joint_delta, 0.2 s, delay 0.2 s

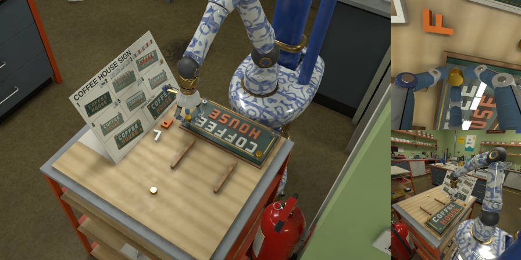R joints 64 19 51 118 -20 52 -163, 415 -132 68, -1 -1 -100, -94 33 1, 31, tips 0 -24 146, 21 12 147, -21 11 147. Torso joints 484. Base. Camera 1220 398 1209, -53 -33 -79, -54 84 1

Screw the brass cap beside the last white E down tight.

R497500496502502498514491t500505500i495497500m505497500 B500500500
